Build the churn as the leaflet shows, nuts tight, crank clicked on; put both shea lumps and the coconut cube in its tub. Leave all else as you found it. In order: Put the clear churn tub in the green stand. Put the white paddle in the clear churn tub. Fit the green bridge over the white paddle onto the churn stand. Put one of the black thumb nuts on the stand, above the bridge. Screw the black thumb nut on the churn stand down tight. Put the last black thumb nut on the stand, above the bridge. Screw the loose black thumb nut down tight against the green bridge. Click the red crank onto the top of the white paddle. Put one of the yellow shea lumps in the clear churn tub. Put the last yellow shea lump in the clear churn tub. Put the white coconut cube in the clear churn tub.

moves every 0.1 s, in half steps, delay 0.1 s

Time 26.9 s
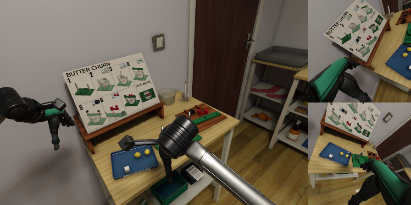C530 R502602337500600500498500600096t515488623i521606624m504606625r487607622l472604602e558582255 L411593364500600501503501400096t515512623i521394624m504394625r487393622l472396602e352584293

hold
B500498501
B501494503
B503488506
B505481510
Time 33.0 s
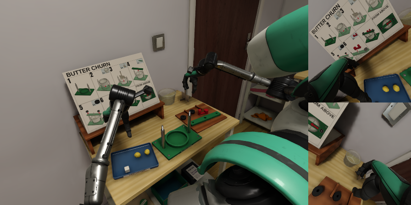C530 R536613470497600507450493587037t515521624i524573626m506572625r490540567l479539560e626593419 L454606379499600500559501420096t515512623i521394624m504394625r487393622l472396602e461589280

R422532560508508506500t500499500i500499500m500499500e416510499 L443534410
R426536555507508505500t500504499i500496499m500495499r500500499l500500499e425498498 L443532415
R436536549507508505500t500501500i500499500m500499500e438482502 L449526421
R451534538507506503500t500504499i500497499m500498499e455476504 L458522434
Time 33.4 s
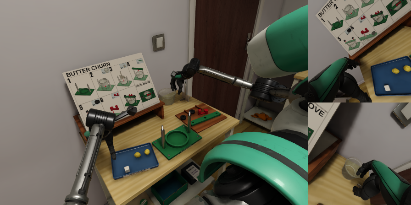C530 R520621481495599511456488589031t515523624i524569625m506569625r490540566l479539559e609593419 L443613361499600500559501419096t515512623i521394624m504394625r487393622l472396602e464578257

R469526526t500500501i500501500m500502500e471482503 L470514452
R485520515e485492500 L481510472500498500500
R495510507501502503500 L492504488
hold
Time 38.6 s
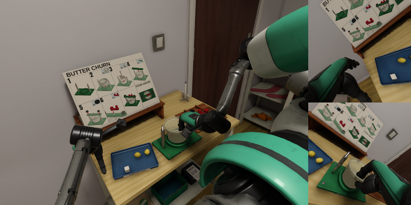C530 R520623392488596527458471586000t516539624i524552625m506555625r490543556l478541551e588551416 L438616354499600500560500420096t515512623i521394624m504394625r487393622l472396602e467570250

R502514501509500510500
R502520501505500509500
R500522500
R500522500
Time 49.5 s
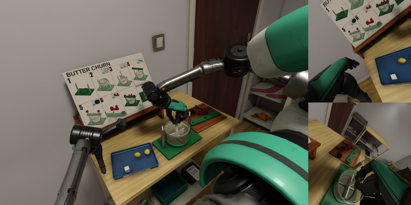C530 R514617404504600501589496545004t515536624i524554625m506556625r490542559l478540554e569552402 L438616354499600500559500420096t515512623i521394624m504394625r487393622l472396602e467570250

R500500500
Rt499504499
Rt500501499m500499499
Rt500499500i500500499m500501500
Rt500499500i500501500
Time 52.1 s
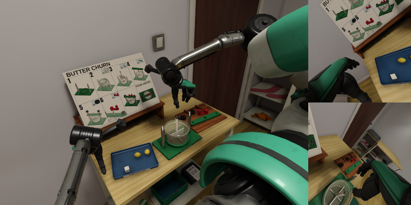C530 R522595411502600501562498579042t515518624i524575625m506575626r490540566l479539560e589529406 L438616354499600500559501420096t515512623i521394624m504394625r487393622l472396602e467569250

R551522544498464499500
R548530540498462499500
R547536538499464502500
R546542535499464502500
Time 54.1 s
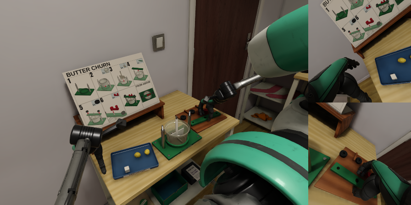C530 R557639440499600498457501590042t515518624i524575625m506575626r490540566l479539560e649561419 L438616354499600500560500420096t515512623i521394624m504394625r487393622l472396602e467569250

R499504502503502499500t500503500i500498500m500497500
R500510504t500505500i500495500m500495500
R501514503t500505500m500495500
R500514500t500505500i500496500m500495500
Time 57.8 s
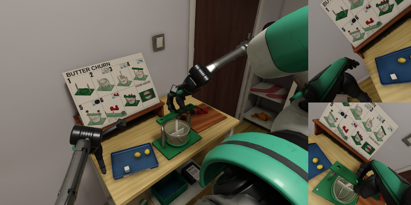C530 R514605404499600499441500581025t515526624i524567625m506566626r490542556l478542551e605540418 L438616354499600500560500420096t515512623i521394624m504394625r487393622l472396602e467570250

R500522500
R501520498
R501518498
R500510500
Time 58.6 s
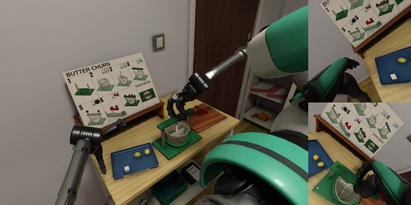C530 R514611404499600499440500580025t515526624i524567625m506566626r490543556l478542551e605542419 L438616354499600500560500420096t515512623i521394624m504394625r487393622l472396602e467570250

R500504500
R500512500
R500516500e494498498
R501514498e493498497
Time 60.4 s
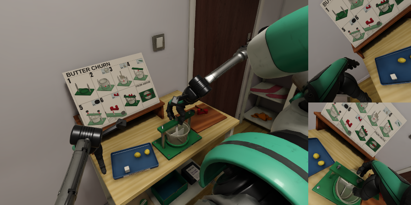C530 R514614404499600499440500580047t514516625i524578625m506578626r490542559l478541552e604542419 L438616354499600500560500420096t515512623i521394624m504394625r487393622l472396602e467570250

Rr500498506l501498506
hold
R502498501r500501503l500501503
R502486505r500500502l500500502
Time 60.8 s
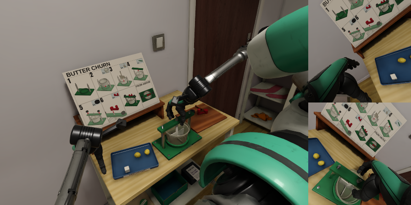C530 R514614404499600499440500580050t514514625i524579625m506580626r490541565l479539558e604542419 L438616354499600500560500420096t515512623i521394624m504394625r487393622l472396602e467570250

R505474513
R512464533
R520462554
R527468575
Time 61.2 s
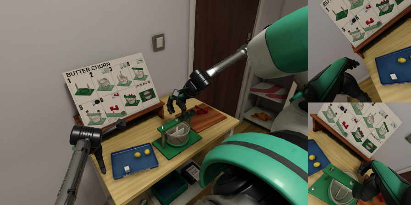C530 R516608411499600499440500580050t514514625i524579625m506580626r490540566l478539559e610541420 L438616354499600500559501420096t515512623i521394624m504394625r487393622l472396602e467570250

R532482588500502500500
R532502594
R530522591500502500500
R528544582
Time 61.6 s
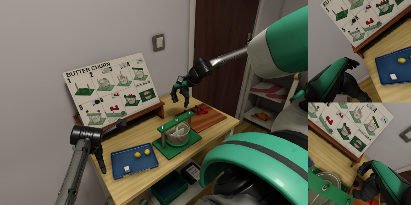C530 R523608431499600499441500581050t514514625i524579625m506580626r490540566l478539559e621544422 L438616354499600500560501420096t515512623i521394624m504394625r487393622l472396602e467570250

R525562569
R519578552499502502500e511534505
R515588537e501532507
R508584523
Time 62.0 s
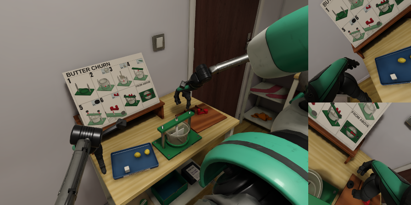C530 R527624443499600498442501581050t514514625i524579625m506580626r490540566l478539559e624552423 L438616354499600500560501420096t515512623i521394624m504394625r487393622l472396602e467570250

R503574512
R502554505
R502536501
R501516498
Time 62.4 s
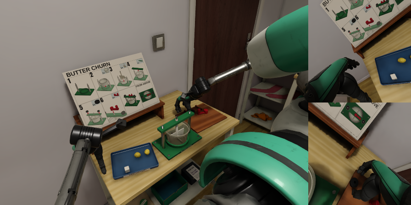C530 R528637445499600499442500581050t514514625i524579625m506580626r490540566l478539559e623557424 L438616354499600500560500420096t515512623i521394624m504394625r487393622l472396602e467570250

R501504498
hold
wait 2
R499508502501502498500t501503500i500497500m500497500
R499518502t501505500i500495500m500494500
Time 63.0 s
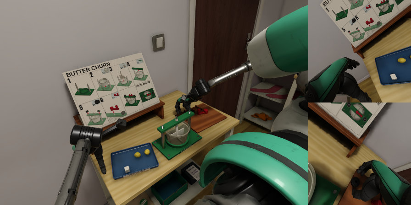C530 R528638445499600499442500582050t515515625i524579625m506579626r490540566l478539559e622558424 L438616354499600500560501420096t515512623i521394624m504394625r487393622l472396602e467570250

R500522500i500495500
R500518500t500505500i500495500m500494500
R500510500t500504500i500495500m500494500
Rt500504500i500495500m500494500
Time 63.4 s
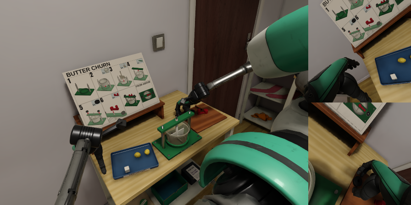C530 R528642445500600499443500582036t515520625i524572625m506571626r490540566l478539559e621560425 L438616354499600500560500420096t515512623i521394624m504394625r487393622l472396602e467570250

Rt500504500i500495500m500494500
Rt500505500i500495500m500494500
Rt500505500i500495500m500494500
Rt499500500i500495500m500499499
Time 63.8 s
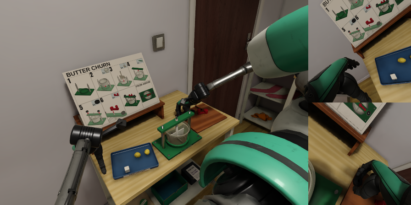C530 R528642445500600499443500582027t516524625i524566625m506565626r490540566l478539559e621560425 L438616354499600500560500420096t515512623i521394624m504394625r487393622l472396602e467570250

R500498500i500495500
R499484497t500507498i499499499m500496498
R498468495t501514497i499498499m500493498r500500498l501501498
R491446485502498501500t502514497i499497499r500500497
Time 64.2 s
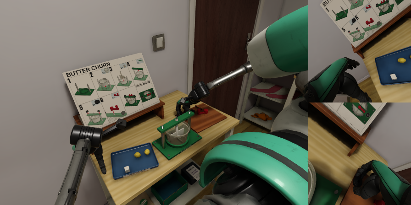C530 R527638444500600499443500582026t515524624i524565625m506565625r490540565l479539559e621558424 L438616354499600500560500420096t515512623i521394624m504394625r487393622l472396602e467570250

R484432471500494500500l501501497
R475422457500492500500i499495499m500493498r500500497e490460493
R468422443500492500500r500500497l500500498e482456492
R463426434501494498500i499494498m500492497l500500498
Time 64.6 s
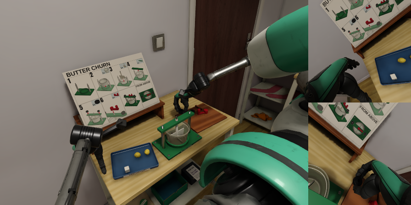C530 R522623435499600500439500579025t516525624i524565626m506565626r490540562l479540556e620550423 L438616354499600500560500420096t515512623i521394624m504394625r487393622l472396602e467570250

R460430431500494500500r500500497l500500498
R457436427498492499500t500513497l500501498
R456442425498492499500t500514496m499492497r500501497l500501498
R455448422500492500500t500515496l500501498
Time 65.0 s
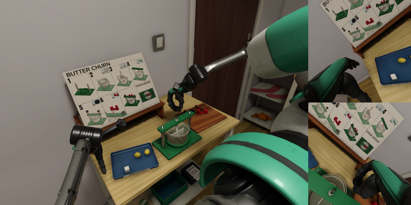C530 R513608420499600499435500576025t516525624i524565625m506564625r490541559l479540553e611544421 L438616354499600500560500420096t515512623i521394624m504394625r487393622l472396602e467570250

R454454419500492500500r500501498l500501498
R451462416500494500500i499493498m500491496
R449474415500494500500r499501499l500501499e437474473
R456496425500494500500
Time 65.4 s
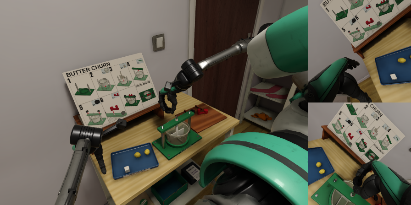C530 R502600401499600500431500572024t516525624i524564625m506564625r490542557l478542551e598538416 L438616354499600500560500420096t515512623i521394624m504394625r487393622l472396602e467570250

R464518437500494500500
R479532463m500491497r500501499
R491528485
R499518497
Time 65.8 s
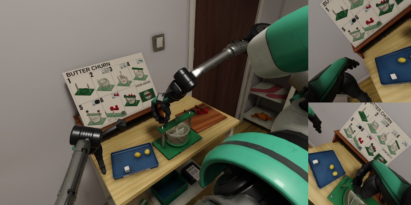C530 R497606392500600500429500570024t515525624i524564625m506564625r490543556l478542551e590539413 L438616354499600500560500420096t515512623i521394624m504394625r487393622l472396602e467570250

hold
hold
hold
hold
R502508501499500502500
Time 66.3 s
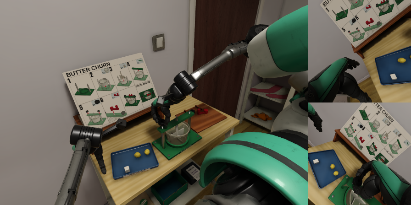C530 R497606392500600499429500570024t515525624i524564625m506564625r490543556l478542551e590539413 L438616354499600500560500420096t515512623i521394624m504394625r487393622l472396602e467570250

R502516501497500501500
R502518501
R499516502500502500500
R500510500500516500500
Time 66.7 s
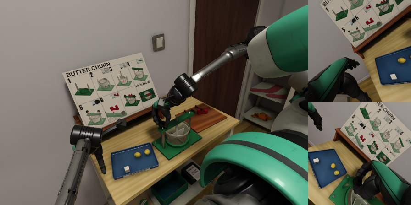C530 R497610392499600498429500571024t515525624i524564625m506564625r490543556l478542551e590541413 L438616354499600500560500420096t515512623i521394624m504394625r487393622l472396602e467570250

R500502500500534500500
R500500500500554500500
R500500500500568500500
R500500500500576500500
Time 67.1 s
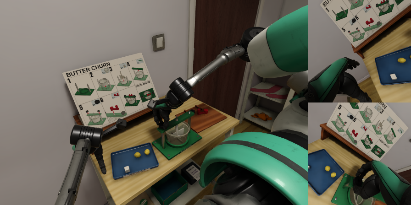C530 R497610393498600498466501594024t515525624i524564625m506564625r490543556l478542551e582541409 L438616354499600500560501420096t515512623i521394624m504394625r487393622l472396602e467570250

R500500500501574498500
R500500500501562498500
R501500498500544500500
R500500500500524500500
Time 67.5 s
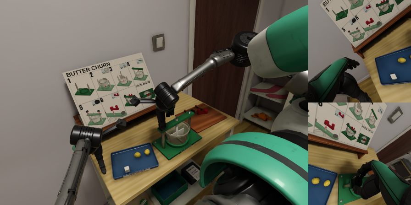C530 R497610393498600499507501600024t515525624i524564625m506564625r490543556l478542551e572543402 L438616354499600500559500420096t515512623i521394624m504394625r487393622l472396602e467570250

R500500500
Rt502516497i499495499
hold
Rt502512498i500496499m499493497
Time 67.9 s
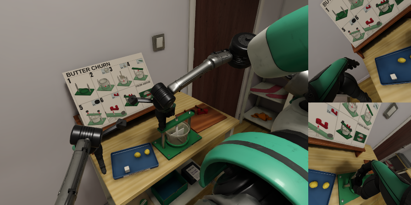C530 R498610393499600499508501600024t515525625i524564625m506564625r490543556l478542551e572543401 L438616354499600500560501420096t515512623i521394624m504394625r487393622l472396602e467570250

Rt500504499i500498499m500497499
R500500500t500499500i500500499m500501500
Rt500499500i500501500
Rt500498500i500502500m500502500
Rt500498499i500503500m500502500
Rt500495499i500507500m500508500r500499501l500499501
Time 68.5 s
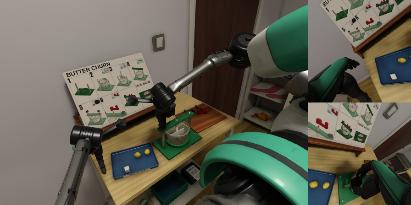C530 R497610393499600499508501600030t515522625i524566625m506567626r490543556l478542551e572543402 L438616354499600500560500420096t515512623i521394624m504394625r487393622l472396602e467570250

Rt500493500i500510501m500511500r500497503l500500503
Rt500496500i500508500r500498506l500499504
Rm500504500r500499504l501498506
Rr500500503
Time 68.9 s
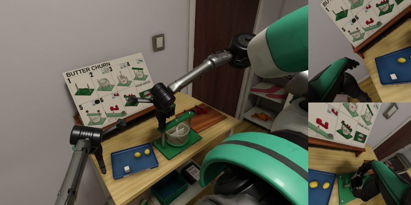C530 R497610393499600499508501600045t515517624i524576625m506577626r490540561l478541555e572543402 L438616354499600500560500420096t515512623i521394624m504394625r487393622l472396602e467570250

Rr500500502l500500502
R501500503500498500500r500500502l500500502
R500500511500490500500r500500502
R496500520500480500500r500500502
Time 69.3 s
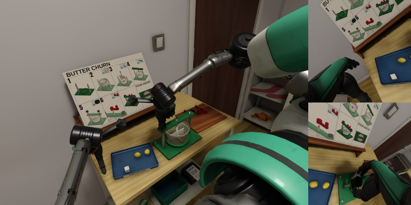C530 R497611394499600499505501600045t515517624i524576625m506577626r490540563l478540559e572543402 L438616354499600500560500420096t515512623i521394624m504394625r487393622l472396602e467570250

R481500524500474500500r500500502
R467500527500474500500r500500502l501499501
R470500539500474500500t501505500
R489500552500474500500t500507500
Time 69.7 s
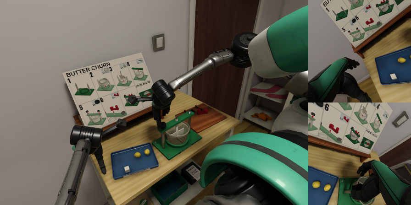C530 R492611399499600499485501599050t517512624i524576625m506577626r490540566l479539560e574544404 L438616354499600500560501420096t515512623i521394624m504394625r487393622l472396602e467570250

R522500544499474502500t498507500
R550500521499474502500t496506500 L504498502
R546500483502474501500t495502500
R525500452502474501500t496499500
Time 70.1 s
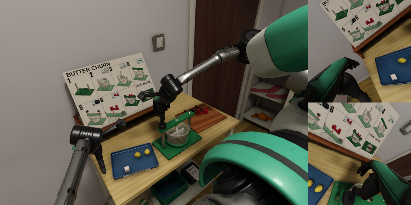C530 R499611404499600499467501594040t515522624i524576625m506577626r490540566l479539560e585542411 L439616355499600500559500420096t515512623i521394624m504394625r487393622l472396602e467570250

R494500447500474500500t499496500
R470500459498474499500t501495500
R456500477500474500500t505495501
R448498495500474500500t507500501
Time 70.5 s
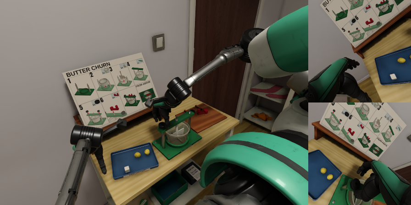C530 R495611395499600499448501586050t511512624i524576625m506577626r490540566l479539560e583542410 L439616354499600500560501420096t515512623i521394624m504394625r487393622l472396602e467570250

R452500521500474500500t506505500
R466500540499474502500t504507500
R501500548499476502500t501507499
R534500543500474500500e557494529
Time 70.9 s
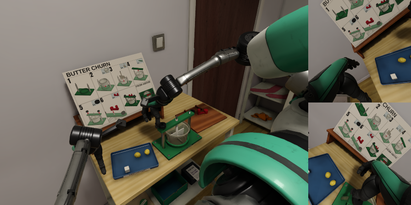C530 R489611402499600498431500573041t521521624i524576625m506577626r490540566l479539560e584545412 L438616354499600500560500420096t515512623i521394624m504394625r487393622l472396602e467570250

R548502510500474500500t495501500e560494528
R544502473500474500500t494496501e546496520
R521502450500474500500t497493501e518500508
R494498447500474500500t500492501e496500498
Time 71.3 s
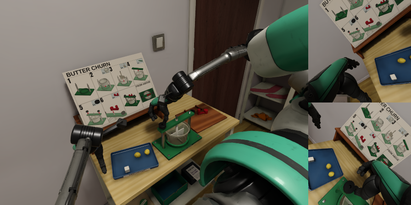C530 R496611398499600499420500560042t510520624i524576625m506577626r490540566l479539560e593543416 L439616355499600500559501420096t515512623i521394624m504394625r487393622l472396602e467569250

R471500455500474500500t504494500e479506493
R456498470500474500500t506499500e472508490
R450500496500474500500t505503500e473510493
R455500520499474502500t503506500
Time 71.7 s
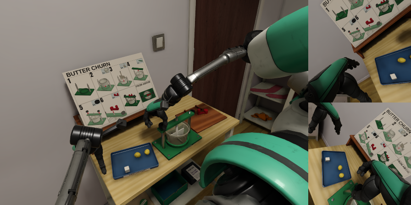C530 R488611391500600499409500542051t516511624i524576625m506577626r490540566l479539560e588545414 L438616354499600500560501420096t515512623i521394624m504394625r487393622l472396602e467570250

R479500543499476502500t500507500
R510500552500476500500
R539500532500474500500t495502500
R554502497499474502500t495497500
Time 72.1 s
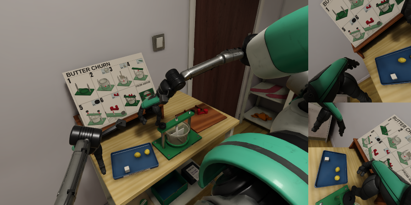C530 R488611399499600499403500524038t516523624i524576625m506577626r490540566l479539560e593548417 L438616354499600500560500420096t515512623i521394624m504394625r487393622l472396602e467570250

R544502469500474500500t497494500
R526500455498476499500t500492501
R519500465498484499500t504495501
R524500484t505499501
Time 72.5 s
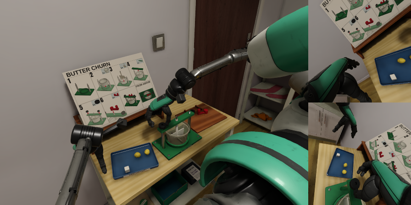C530 R496611393499600499400499508047t512515624i524576625m506577626r490540566l479539560e599549420 L439616354499600500559501420096t515512623i521394624m504394625r487393622l472396602e467570250

R519500497
R508500501t501501500
hold
hold
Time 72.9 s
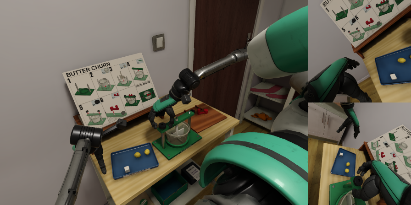C530 R498611392499600498400499508046t515516625i524576625m506577626r490540566l479539560e601549420 L439616354499600500560500420096t515512623i521394624m504394625r487393622l472396602e467570250

R503500499t500503500i500498501m500497500
R506502501t500506500i500496501m500494500
R506502501i500495500
R504500500501500498500t500505500i500494500m500494500
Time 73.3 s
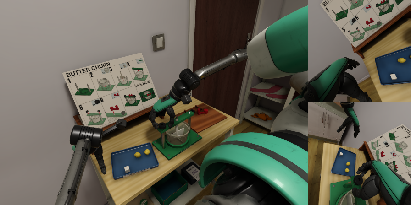C530 R499611392499600498400499508038t515520625i524573626m506572626r490540566l479539560e602549421 L438616354499600500560500420096t515512623i521394624m504394625r487393622l472396602e467570250

Rt500505500i500494500m500499500
Rt500505500i500499500
Rt500505499
Rt500505499
